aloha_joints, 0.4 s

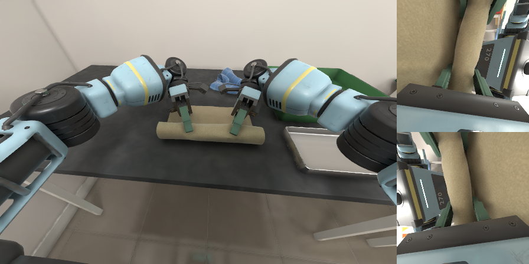R joints 128 12 -94 49 -31 115 -30, 525 -64 39, -81 34 -47, 50 1 -86, 43. L joints 128 13 -92 50 -32 114 -28, 523 60 38, -81 -35 -47, -50 0 86, 47. Torso joints 217. Base. Head 6 46. Camera 252 8 316, 69 7 -72, 10 -100 0
[2.226, 0.221, -1.608, 0.872, -0.550, 1.996, -0.497, 0.43, 2.239, 0.213, -1.635, 0.852, -0.536, 2.015, -0.524, 0.40, 0.217, 0.000, 0.000, 0.000, 0.099, 0.800]

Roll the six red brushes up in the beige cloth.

[2.218, 0.250, -1.604, 0.924, -0.535, 1.982, -0.475, 0.41, 2.230, 0.223, -1.632, 0.888, -0.517, 2.002, -0.493, 0.37, 0.217, 0.000, 0.000, 0.000, 0.100, 0.800]
